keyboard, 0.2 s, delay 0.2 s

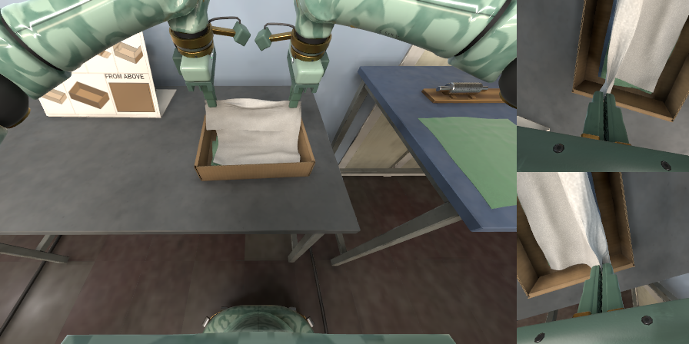R 88 251 400, -3 98 20, -6 -20 98, 2. L -113 240 387, -1 98 20, 4 20 -98, 2. Base. Head 0 54. Camera 399, 0 81 58, 100 0 0

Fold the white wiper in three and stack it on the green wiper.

R> f9 w7 k1 x2 L> f9 w8 k1 x2
